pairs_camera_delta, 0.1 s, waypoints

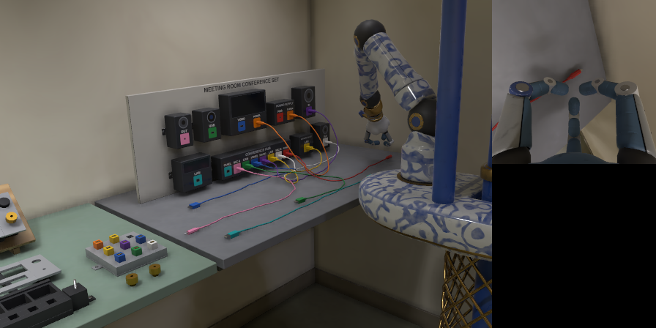R 551 -86 1932, 38 63 68, 92 -29 -25, 19, tips 0 -18 132, 15 9 133, -15 9 133. Base. Camera 526, -5 -96 -26

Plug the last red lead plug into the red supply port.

position x=+20 y=+32 z=+17 rotation rx=+0.2 ry=+6.0 rz=+1.5 index index_x=+0 index_y=+0 index_z=+0 middle middle_x=+0 middle_y=+0 middle_z=+0 | base forward=+0 left=+0 turn_left=+0.0
